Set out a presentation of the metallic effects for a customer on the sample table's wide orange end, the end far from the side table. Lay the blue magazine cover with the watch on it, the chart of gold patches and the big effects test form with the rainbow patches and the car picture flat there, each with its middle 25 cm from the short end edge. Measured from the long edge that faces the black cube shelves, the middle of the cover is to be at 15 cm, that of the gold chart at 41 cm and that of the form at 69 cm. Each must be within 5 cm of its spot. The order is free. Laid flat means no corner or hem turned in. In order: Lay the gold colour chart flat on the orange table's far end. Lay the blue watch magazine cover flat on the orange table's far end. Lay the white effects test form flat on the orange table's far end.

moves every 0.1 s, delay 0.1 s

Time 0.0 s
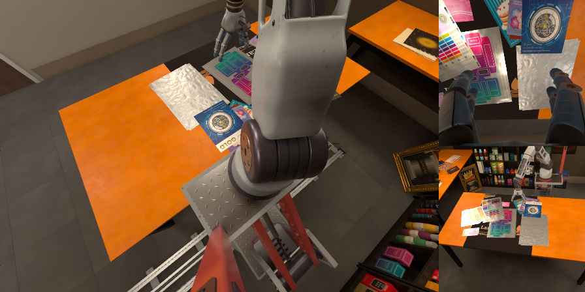C566 R513610419500600500419500441126t518426647i518574647m482574647r482426647e521485347

hold
Rt500498499i500503499m500503499r500497499
Rt500490495i500510495m500510495r500490495
Rt500481488i500520489m500520489r500480489
Rt500476483i500524484m500524484r500476484
Rt500481485i500520486m500520486r500480486
Rt500491491i500511491m500511491r500489491
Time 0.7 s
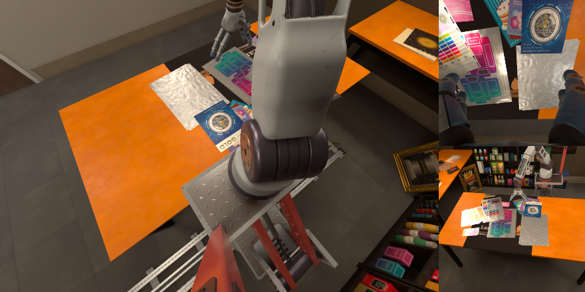C566 R513610419500600500419500441126t518401630i518598633m482598633r482402633e521485347

hold
hold
R499503500500499500500
R496516499500494500500t500503503i500496503m500496503r500504503
R493533498500488500500t500505503i500493505m500493505r500507505
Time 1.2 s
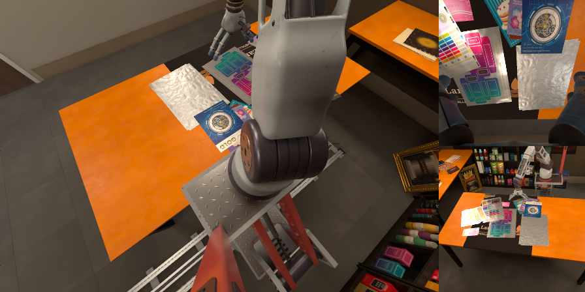C566 R513612419500600500421500439126t518400628i518601629m482601629r482399629e520486348

R490546498500483500500t500501501i500499501m500499501r500501501
R489550498500481500500t500503502i500496503m500496503r500504503
R488552498501480500500t500500501i500501499m500501499r500499499
R488552498501480500500
R488550498500481500500i500501499m500501499r500499499
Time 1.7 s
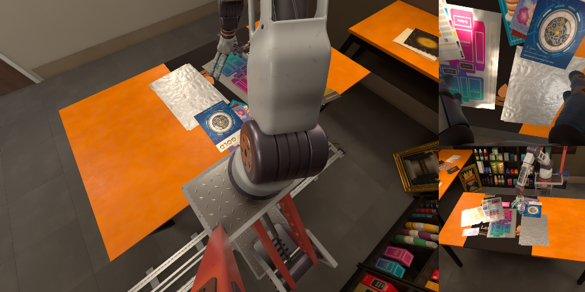C566 R508634418500600500442500419126t518403631i518597632m482597632r482403632e517496357

R489546498500482500500
R491540498501484500500
R493533498501487500500
R495519499
R498507500500497501500
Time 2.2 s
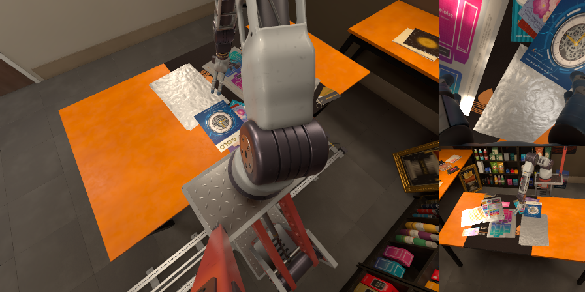C566 R503654417501600500466500406126t518403631i518598632m482598632r482402632e512510367

R500500500
R501500500500500500500
hold
hold
hold
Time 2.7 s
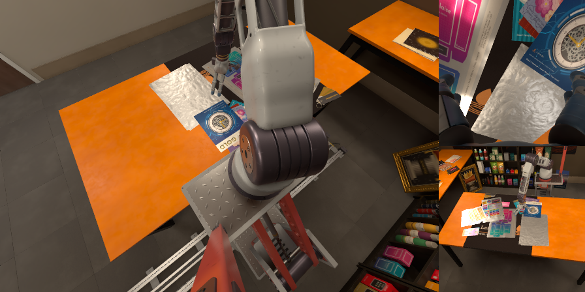C566 R503655417500600500467500406126t518403631i518598632m482598632r482402632e512511368

B500498500
B500493500
B500486500
B500477500
B500469500
B500462500
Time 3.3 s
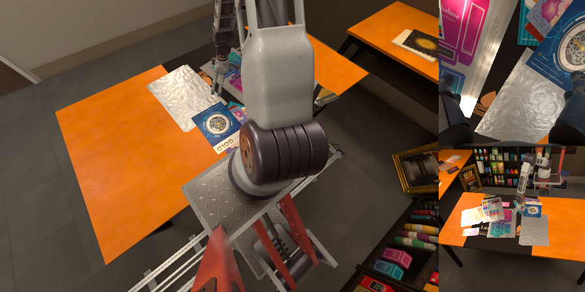C566 R503655417500600500467500406126t518403631i518598632m482598632r482402632e511511367

B500455500
B500448500
B500442500
B499437500
B499433500
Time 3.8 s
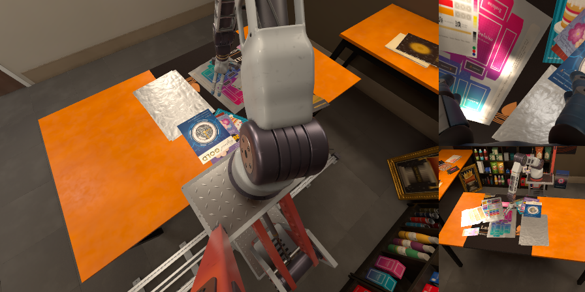C566 R503655417500600500467500406126t518403631i518598632m482598632r482402632e509511366

R500500500 B500429500
B501426500
B500423501
B499422500
B499422500
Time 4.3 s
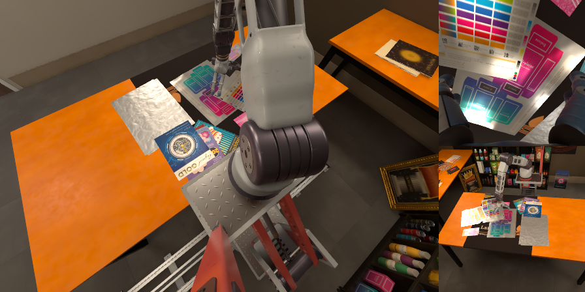C566 R503655417500600500467500406126t518403631i518598632m482598632r482402632e509511366

B500422500
B500423501
B500425500
B500428500
B500431500
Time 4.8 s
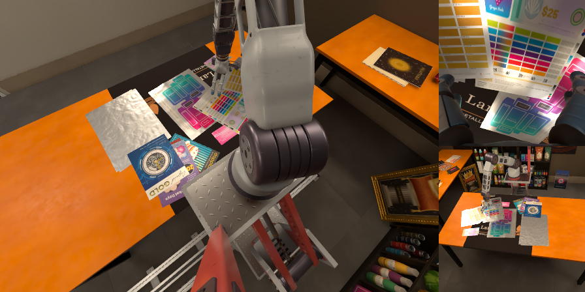C566 R503655417500600500467500406126t518403631i518598632m482598632r482402632e512511368

B499436500
B499441500
B500447500
B500453500
B500460500
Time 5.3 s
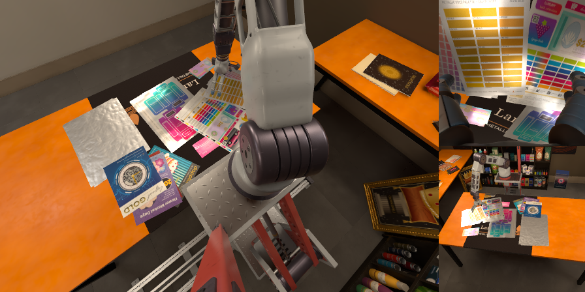C566 R503655417500600500467500406126t518403631i518598632m482598632r482402632e510511367

B500467500
B500475500
B500483500
B500491500
hold
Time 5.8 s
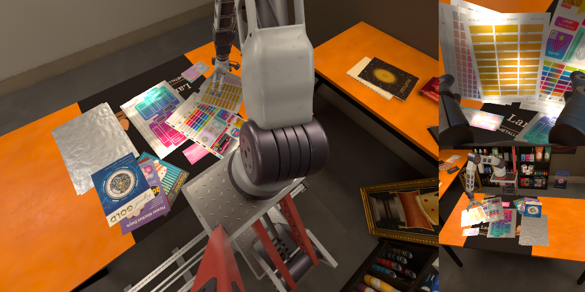C566 R503655417500600500467500406126t518403631i518598632m482598632r482402632e511511368

hold
hold
hold
R500503501
R499516504
R497531508500501500500
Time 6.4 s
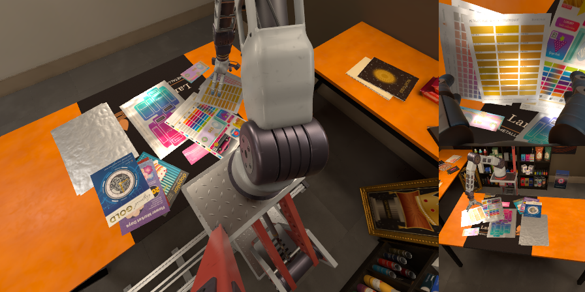C566 R503655417500600500467500406126t518403631i518598632m482598632r482402632e512511368

R497543508
R498546506
R500543502
R500536501
R500527500
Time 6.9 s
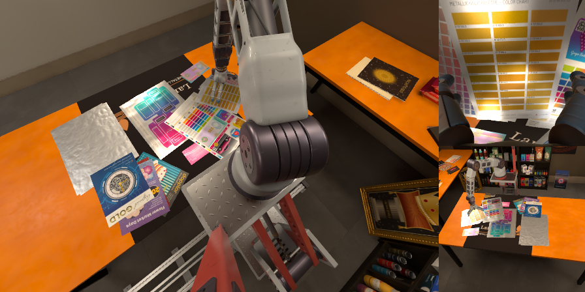C566 R502676420500600500466500406126t518403631i518598632m482598632r482402632e510530377

R500520500
R500511500
hold
Rt500500499
hold
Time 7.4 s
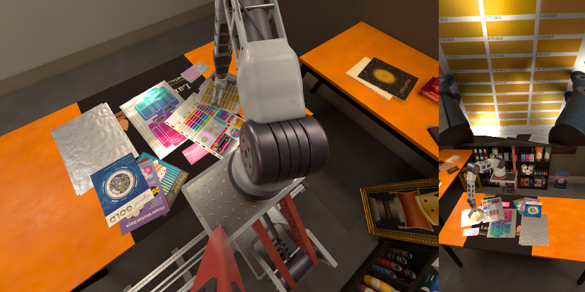C566 R502683420500600500466500406126t518403631i518598631m482598631r482402632e509534379

hold
Rt500504504i500496502m500496502r500504502
Rt500508507i500492504m500492504r500507504
Rt500510509i500489507m500489507r500511507
Rt500513510i500487509m500487509r500513509
Rt500508506i500488509m500488509r500512509
Rt500505502i500489507m500489507
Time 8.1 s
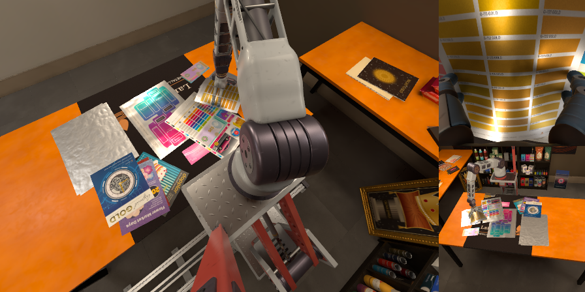C566 R502682420500600501466501406126t518407635i518594634m482594634r482408635e509534379

Ri500492505m500492505
Rt500503501r500505502
Rt500501500
hold
Rt500500501r500508504
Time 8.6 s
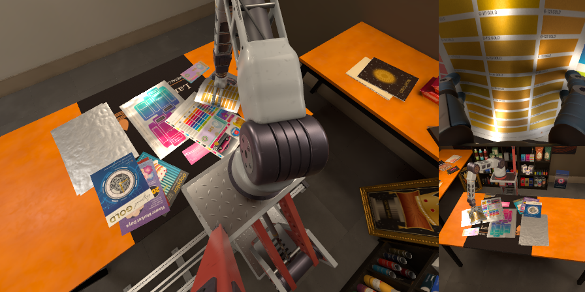C566 R502682420500600500466500406126t518409635i518592636m482592636r482408636e509534379

Rt500499500r500509506
hold
hold
Ri500505496m500505496r500507505
Rr500507504
hold
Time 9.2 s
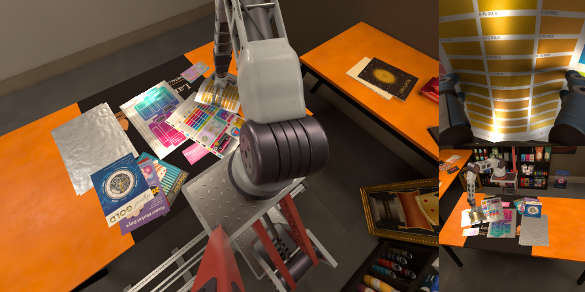C566 R502682420500600501466501406126t518408635i518595634m482594634r482408636e509534379

Rr500507504
Rr500507504
hold
Rr500508505
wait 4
Rt500505502i500495503m500495503r500500499
Rt500511505i500487508m500487508r500508504
Rt500517508i500479512m500479512r500518509
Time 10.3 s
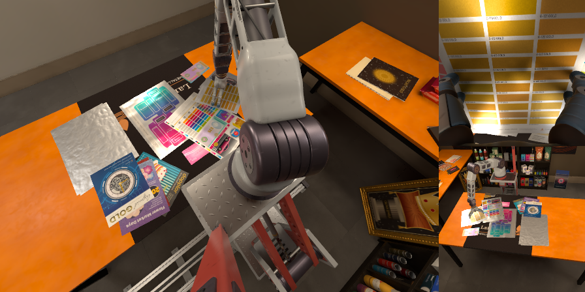C566 R502682420500600501466501406126t518409635i518596632m482596633r482407635e509534379

R500504499t500517509i500478512m500478512r500519510
R500504499t500516508i500479511m500479511r500519509
R500505498t500516508i500478509m500478509r500520508
R500505498t500516507i500479508m500479508r500519507
R500505498t500515506i500480507m500480507r500518506
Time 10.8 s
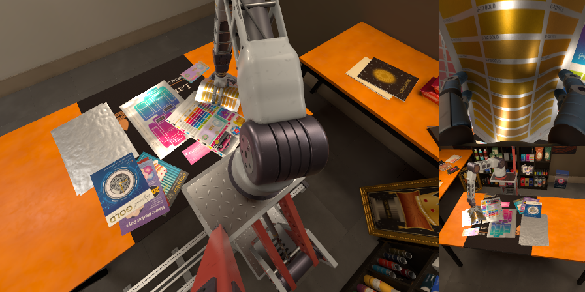C566 R502680421500600501466501406126t518421642i518581641m482581641r482421642e509532378

R500505498t500514505i500482506m500482506r500516505
R501505497t500522508i500474509m500474509r500524508
R501504497t500517507i500482508m500482508r500516507
R501504498t500513504i500489506m500489506r500510505
R500505498t500507501i500494503m500495503r500504503
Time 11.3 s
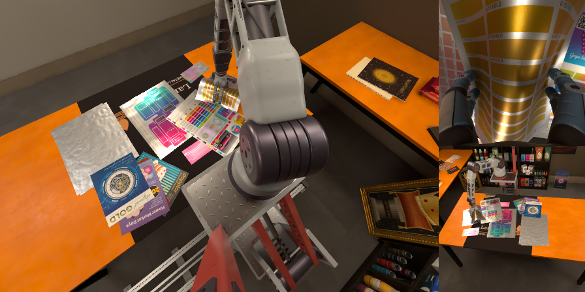C566 R502679420500600501466501406125t518431648i518571646m482571647r482431647e509531378

R500505498t500500499i500504499m500505499r500494499
R500504498t500501499i500502500m500503499r500496499
R500503498m500501500
hold
hold
hold
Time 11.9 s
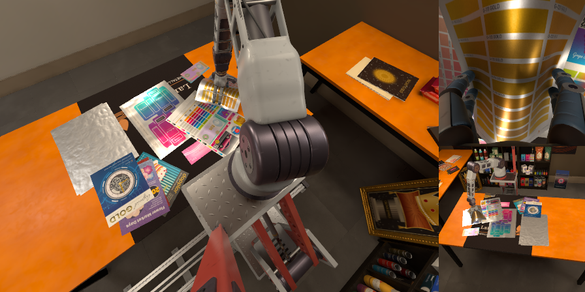C566 R502679420500600500466500406126t518429645i518576646m482576646r482426646e509531378

Rt500503501
Rt500500501i500498501m500498501r500499500
Rt500497501i500499500m500499500
Rt500496500
Rt500497500m500499500r500501500
Ri500498501
Rt500500501m500498501
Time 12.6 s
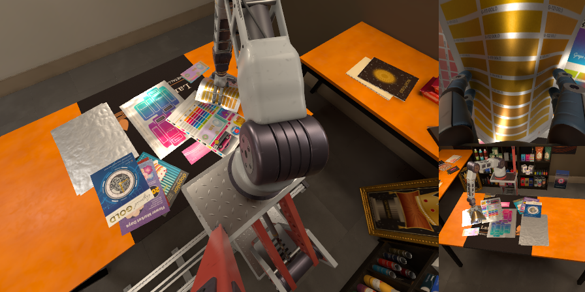C566 R502679420500600500466501406126t518423645i518577645m482577645r482422645e509531378

Rt500501501i500497501
Rt500502501i500496502m500497502r500504502
hold
Rt500503501i500496502m500496502r500505502
Rr500505502
Rt500504501i500495502
Rt500504502m500494502r500504502
Rt500507502i500493502m500491502r500506502
Rt500510501i500490501m500488501r500509501
Rt500513501i500488501m500488501r500513501
Ri500489501m500489501
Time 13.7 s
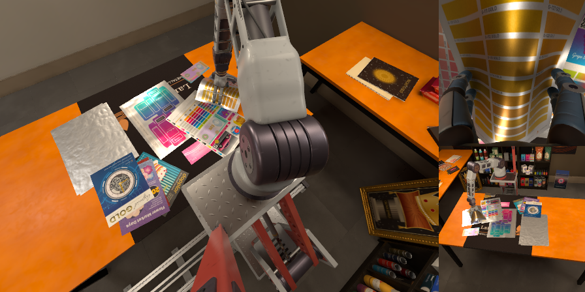C566 R502679420500600501466501406126t518425646i518574646m482573646r482425645e509531378

Rt500511501i500488501m500488501r500511501
Rt500511501i500491501m500492501
Ri500491501m500492501r500509501
Rt500497501i500491501m500492501r500509501
Rt500501502i500488503m500489503r500511503
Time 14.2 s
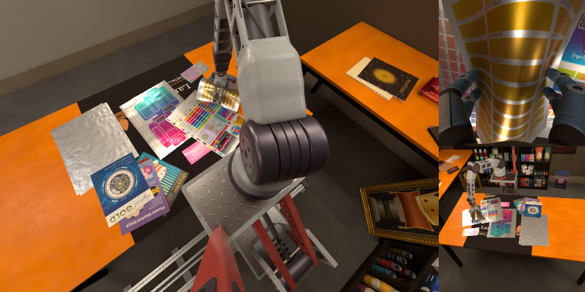C566 R502679420500600500466500406114t518437646i518567645m482566645r482435645e509531378

Rt500507502i500481503m500482503r500518503
Rt500514502i500475503m500476503r500525503
R501503500
R501503500t500510501i500480501m500480501r500521501
R500503499t500508500i500483500m500483500r500518500
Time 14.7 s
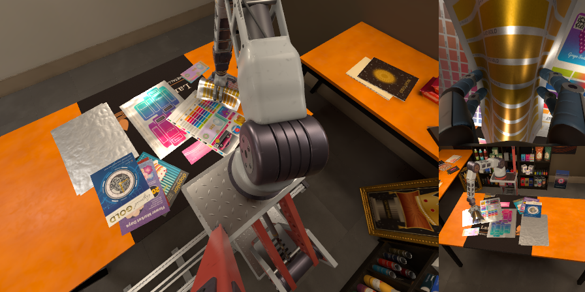C566 R502678420500600500466500406093t518444648i518553647m482553647r482446647e510531378

R500502499t500507499i500486499m500485499r500516499
Ri500491499m500490499r500511499
R501502500t500503499
R501501500
hold
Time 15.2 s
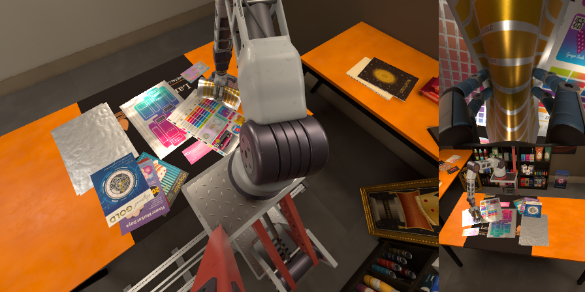C566 R502678420500600500466500406076t518452647i518544647m482545647r482456647e510530378

R500501500i500495500m500494500r500505500
R500500499
Ri500497500r500504500
Rm500497500
Rm500498500
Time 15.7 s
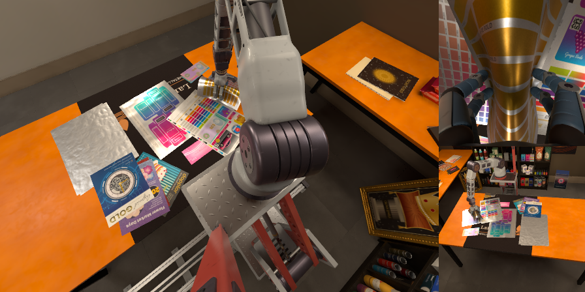C566 R502677420500600500466500406075t518452647i518543647m482542647r482456647e510529377

Rr500503500
hold
Ri500498500
R500501500
R500500500
R500499499t500501500
R500498499
R500497499
R500495500
R500493500
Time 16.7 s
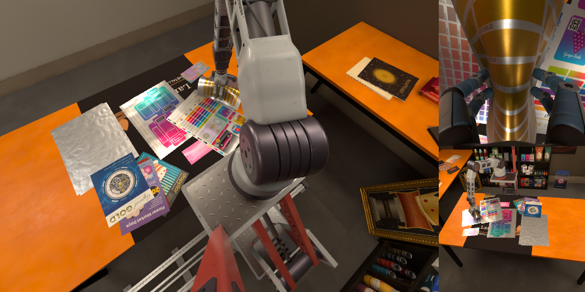C566 R502676420500600500466500406075t518452647i518543647m482542647r482456647e510528377

R500492500
R500490500
R500488500
R500483500
R500478500
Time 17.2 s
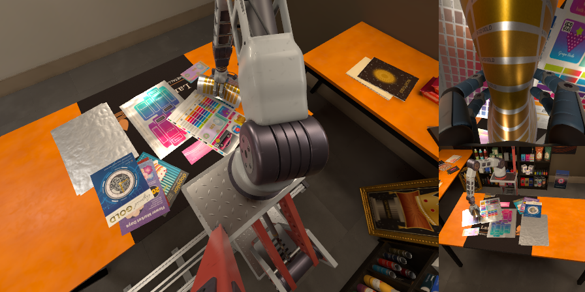C566 R502671420500600500466500406073t518453647i518542647m482542647r482457647e510524375

R500471500
R500465500
R500459500
R500454500
R500458500
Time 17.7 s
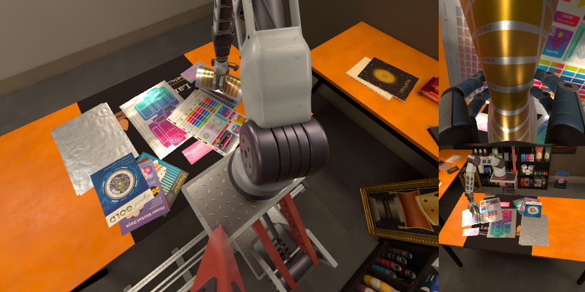C566 R502656420500600500466500406073t518453647i518542647m482542647r482457647e511513370

R500471500
R500486500
hold
hold
hold
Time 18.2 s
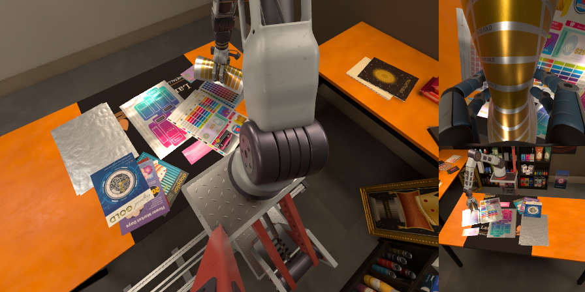C566 R502643420500600500466500406073t518453647i518542647m482542647r482457647e512504364

R500500500
B500501500
B500504500
B500509500
B500516500
B500524500
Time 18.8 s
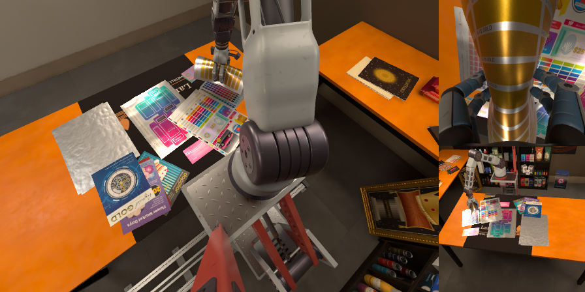C566 R502644420500600500466500406073t518453647i518542647m482542647r482457647e512505364

B500531500
B500538500
B500543500
B501549500
B501555500
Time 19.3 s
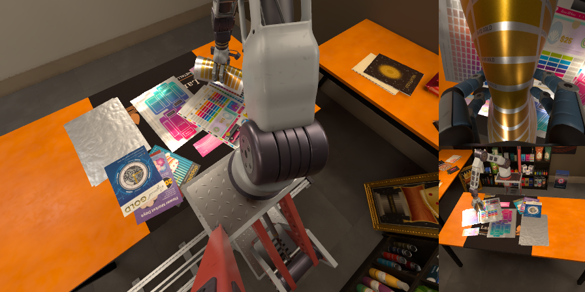C566 R502644420500600500466500406073t518453647i518542647m482542647r482457647e514505365

B500560499
B500565499
B500568500
B500572500
B500575500
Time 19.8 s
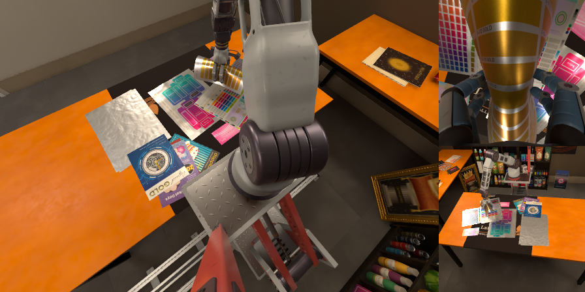C566 R502644420500600500466500406073t518453647i518542647m482542647r482457647e515505366

B501577500
B500578500
B500579500
B500580499
B501580500
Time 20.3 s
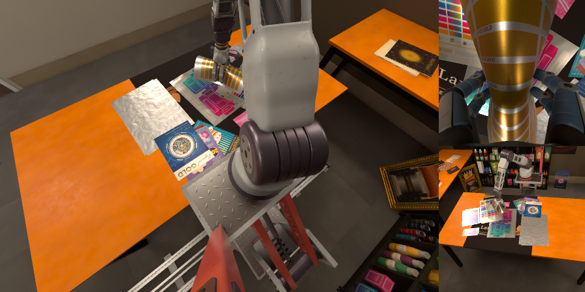C566 R502644420500600500466500406073t518453647i518542647m482542647r482457647e512504364

B500578500
B500576500
B500574499
B500572499
B500568500
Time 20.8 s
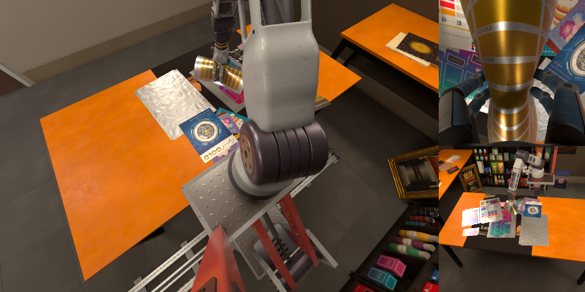C566 R502644420500600500466500406073t518453647i518542647m482542647r482457647e512505364

B500564500
B500559500
B500554500
B500548500
B500542500
